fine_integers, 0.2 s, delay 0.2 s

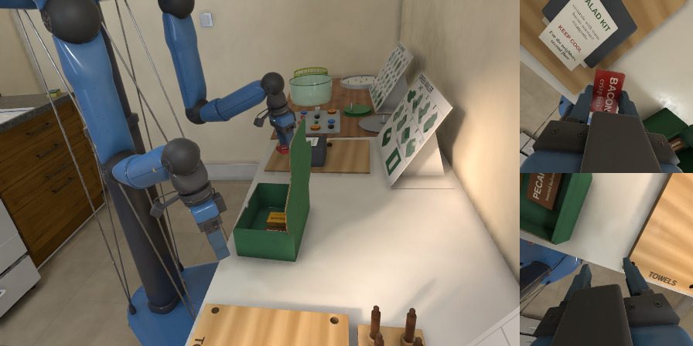R 400 -332 922, 18 2 -98, 66 -74 10, 60. L 410 211 922, 12 12 -99, 71 -71 0, 48. Base. Camera 753 -875 1426, -35 81 -47, 94 33 -11
40047,-33244,92217,28794,11054,2658,6001,40984,21105,92157,-28315,-11721,-2360,4792,0,0,0

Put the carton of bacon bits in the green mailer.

40053,-33262,92203,28803,11057,2664,6000,43108,9491,92032,-30006,-7557,-2436,3905,2,2,-2
